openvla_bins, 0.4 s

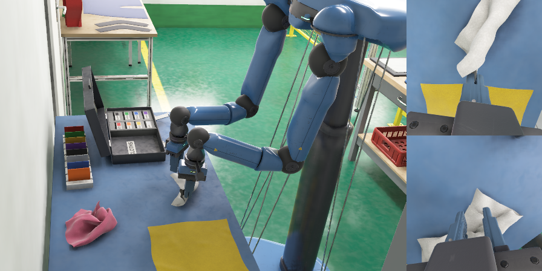R -105 120 1864, -9 85 51, 44 -43 79, 28. L -53 202 1685, -17 86 48, 98 12 13, 2. Base. Camera 1102, 8 -86 -50

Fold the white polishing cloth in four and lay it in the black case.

136 135 128 125 174 157 76 128 128 128 128 128 128 8 128 128 128
